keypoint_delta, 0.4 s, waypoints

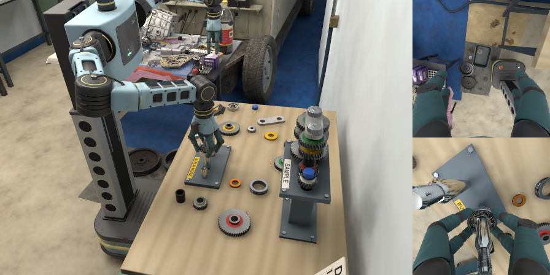R -34 729 914, 1 100 -1, 72 -2 -69, 30, tips 19 -21 129, 19 25 131, -19 25 131, -19 -22 130. L 11 663 1609, 0 100 0, -19 0 -98, 112, tips 19 66 131, 19 -66 131, -19 -66 131, -19 66 131. Base. Camera 828, -3 60 80, 100 5 0

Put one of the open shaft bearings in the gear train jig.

R501487499495499504502499498t500498500i500502500m500502500r500498500 L502500499500500500500500500 B500500500
